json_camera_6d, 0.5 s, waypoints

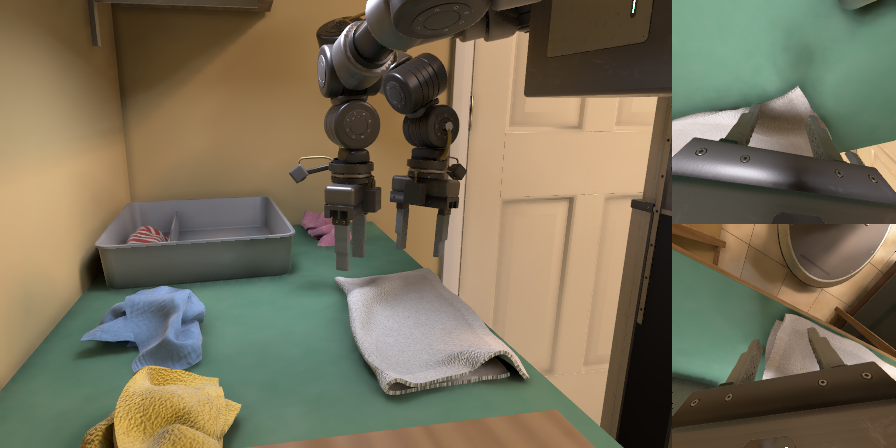R 148 39 864, -6 99 16, 78 15 -61, 64. L 25 52 787, 1 97 23, 37 -22 90, 64. Base. Camera 301, 0 -97 -24
{"right": {"position": [0.148, 0.039, 0.864], "rotation": [0.628, -0.083, 0.773, 0.775, 0.148, -0.614], "gripper": 0.064}, "left": {"position": [0.025, 0.052, 0.787], "rotation": [-0.930, -0.080, 0.359, 0.368, -0.220, 0.903], "gripper": 0.064}, "base": [0.000, 0.000, 0.000]}

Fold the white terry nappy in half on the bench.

{"right": {"position": [0.146, 0.077, 0.871], "rotation": [0.632, -0.082, 0.770, 0.772, 0.149, -0.618], "gripper": 0.064}, "left": {"position": [0.016, 0.091, 0.813], "rotation": [-0.936, -0.084, 0.342, 0.352, -0.218, 0.910], "gripper": 0.064}, "base": [0.000, 0.000, -0.001]}
